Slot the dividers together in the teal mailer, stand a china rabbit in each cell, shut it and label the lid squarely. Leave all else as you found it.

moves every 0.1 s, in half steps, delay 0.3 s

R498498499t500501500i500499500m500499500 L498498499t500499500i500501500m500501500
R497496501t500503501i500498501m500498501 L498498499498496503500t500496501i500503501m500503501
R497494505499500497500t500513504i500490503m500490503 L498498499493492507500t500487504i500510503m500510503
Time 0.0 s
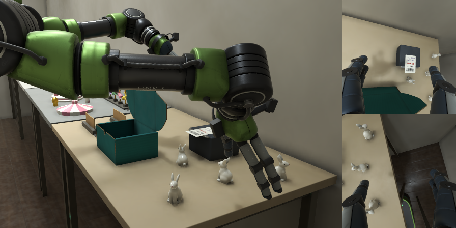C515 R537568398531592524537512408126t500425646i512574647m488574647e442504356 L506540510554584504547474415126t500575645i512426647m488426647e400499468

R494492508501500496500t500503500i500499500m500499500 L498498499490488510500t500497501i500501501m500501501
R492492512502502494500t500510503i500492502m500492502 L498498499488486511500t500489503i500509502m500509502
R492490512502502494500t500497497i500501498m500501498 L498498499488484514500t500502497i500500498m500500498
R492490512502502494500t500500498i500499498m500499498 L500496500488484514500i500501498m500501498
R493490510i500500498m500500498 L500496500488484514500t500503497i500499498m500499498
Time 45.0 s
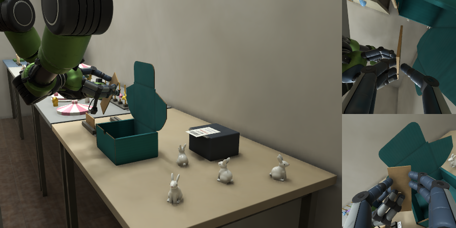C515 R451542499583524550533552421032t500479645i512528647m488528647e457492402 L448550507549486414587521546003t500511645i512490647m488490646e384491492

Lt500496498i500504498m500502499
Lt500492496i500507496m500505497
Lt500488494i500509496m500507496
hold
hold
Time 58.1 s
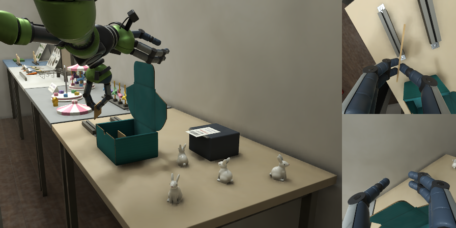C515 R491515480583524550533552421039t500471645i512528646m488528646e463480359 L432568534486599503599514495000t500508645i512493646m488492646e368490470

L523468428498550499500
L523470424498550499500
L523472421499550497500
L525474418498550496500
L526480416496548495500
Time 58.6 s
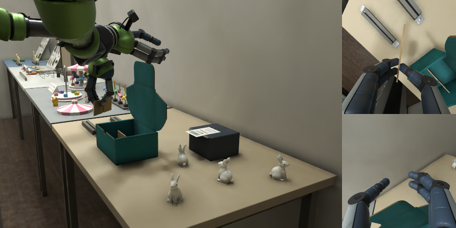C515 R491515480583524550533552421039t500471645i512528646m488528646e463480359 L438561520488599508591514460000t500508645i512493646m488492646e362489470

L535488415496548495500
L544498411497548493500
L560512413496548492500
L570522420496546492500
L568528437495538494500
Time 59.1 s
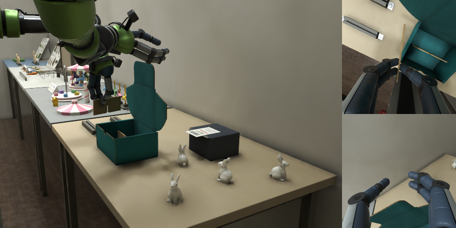C515 R491515480583524550533552421039t500471645i512528646m488528646e463480359 L445558502494599510571511431000t500508645i512493646m488492646e357488474

L555526455495530494500
L533518477
hold
hold
L500500500
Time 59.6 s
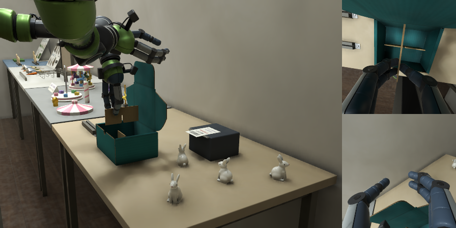C515 R491515480583524550533552421039t500471645i512528646m488528646e463480359 L457562490501600508551507414000t500508645i512493646m488492646e365490481

hold
hold
L502520501500498500500
L503538502503496499500
L503548502
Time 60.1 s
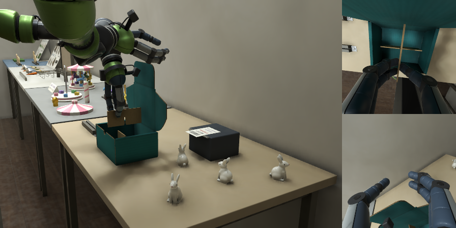C515 R491515480583524550533552421039t500471645i512528646m488528646e463480359 L458563490501600508551506414000t500508645i512493646m488492646e366490481

L502544501
L498534499500498500500
L497526501
L497522501t500491496m500508497
L500520500
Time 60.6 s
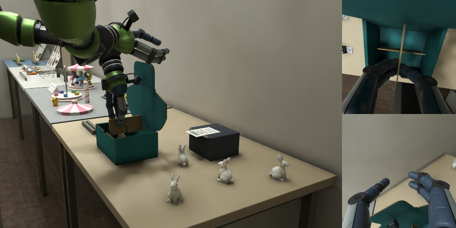C515 R491515480583524550533552421039t500471645i512528646m488528646e463480359 L458571490501600509552507415000t500508645i512493646m488492646e368491482

L498524499
L498530499
L498536499
L500538500
L498536499
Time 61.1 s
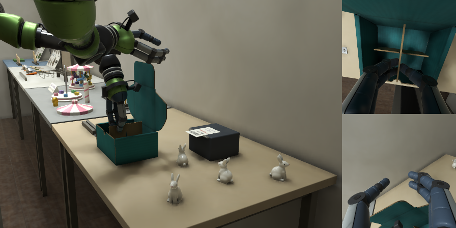C515 R491515480583524550533552421039t500471645i512528646m488528646e463480359 L458576490501600509553507415000t500508645i512493646m488492646e369491482

L497534501
L497528501
L500520500
L500512500
hold
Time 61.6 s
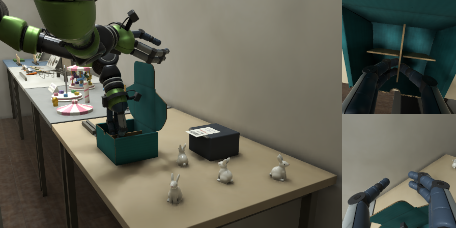C515 R491515480583524550533552421039t500471645i512528646m488528646e463480359 L458583490501600509553507415000t500508645i512493646m488492646e372491483

hold
hold
R501504498506508509500t500501500i500499500m500499500 Lt500495498i500504498m500504498
R505508496509516518500t500505499i500497499m500496499 Lt500501500i500501500m500501500
R508514496514524529500t500501500i500499500m500499500 Lt500502500i500498500m500498500
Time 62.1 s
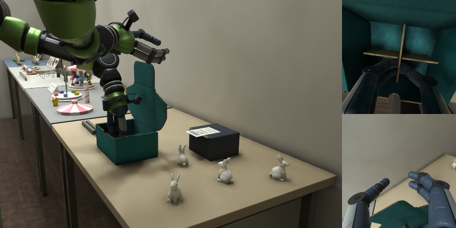C515 R491515480583524550533552421039t500471645i512528646m488528646e463480359 L458585490501600509553507415000t500508645i512493646m488492646e373491483

R511516495516528533500t500505499i500496499m500496499 Lt500503500i500497500m500497500
R511516495518530534500t500501500i500500501m500500501 Lt500503500i500496500m500496500
R509516494519530532500t500505499i500497500m500496500 Lt500506500i500493500m500494500
R510514492521530534500t500498501i500500501m500501501
R510514492522530532500 L498496499m500496500
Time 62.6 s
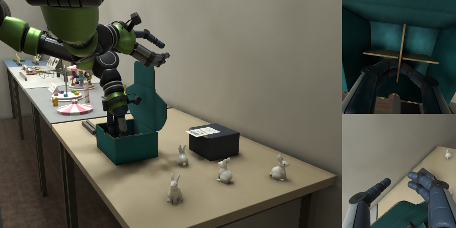C515 R493517479585535540510563423032t500475645i512525646m488525646e465482364 L458585490501600509553507415004t500511645i512490646m488490646e373491483

R510514492523530533500 L498482499t500503500i500497500m500497500
R510514492524530531500 L498464499
R510514492524530531500 L498442499
R510514492526530530500 L494424501501500498500
R510514492526530530500 L472416512507496493500
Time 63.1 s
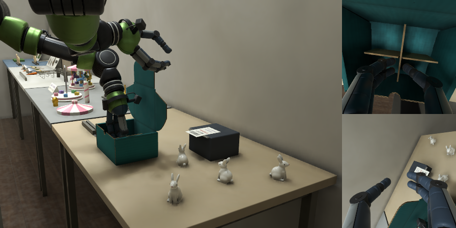C515 R495521478582549529478573436034t500474645i512525647m488525647e464485369 L458583490501600509553507415016t500517645i512484646m488484646e371491483

R508514491527530528500 L443418524514492487500
R508512491527530528500 L410434525513492485500
R508512491528530526500 L388452525510492485500
R508512491528530526500 L380470522505494489500
R508512491528530526500 L384480520501496491500
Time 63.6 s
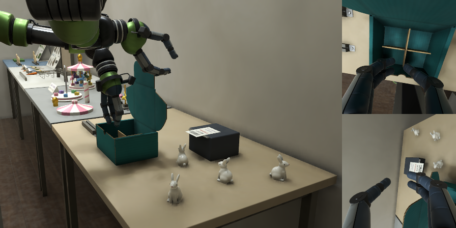C515 R497525476575562523450576458035t500473645i512525647m488526647e461486373 L451567493506599514556508417017t500518645i512484646m488484646e357489479

R510514490530530528500 L408488517
R511514491531530526500 L433492512
R512516489529530525500 L464496507
R511514491529530525500 L483498503
R511514491529530525500 L494500501
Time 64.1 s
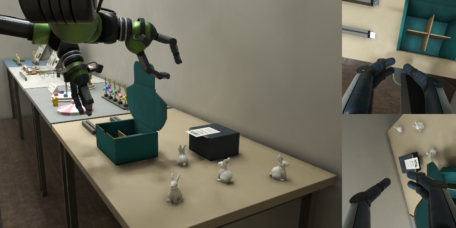C515 R499528474567571521430570486035t500473645i512525647m488526647e459487375 L430563497512598515558505419017t500518645i512484647m488484646e342480463

R508514491530532523500
R508514491530532523500
R508514491530532523500
R510514490530532523500
R508514491531532522500
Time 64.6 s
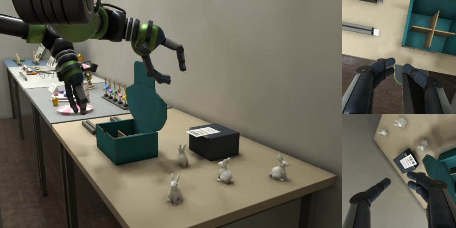C515 R501531472559577524419556517035t500473645i512525647m488526647e457488376 L428562498512598516558506419017t500518645i512484647m488484646e341480461

R508516491530532520500
R508516491530532520500
R507516490529532522500
R507514490529532522500
R507516490529532522500
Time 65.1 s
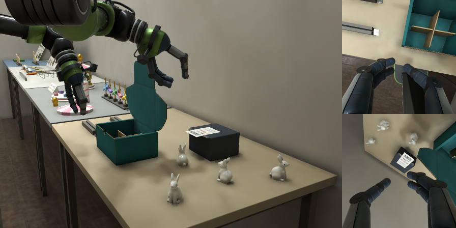C515 R503534470552580528419536546035t500473645i512525647m488526647e454488377 L428562498512598516558506419017t500518645i512484646m488484646e341480461

R507516490529534522500
R506518492529534522500
R506516492527532521500
R506512495519524515500
R502506497
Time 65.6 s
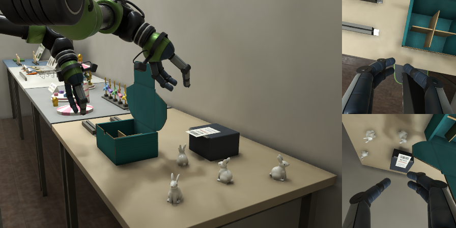C515 R504538469547582534429511570035t500473645i512525647m488526647e451488377 L428562498512598516558506419017t500518645i512484647m488484646e341480461

hold
hold
hold
R502506497510510507500
R505512493517522514500
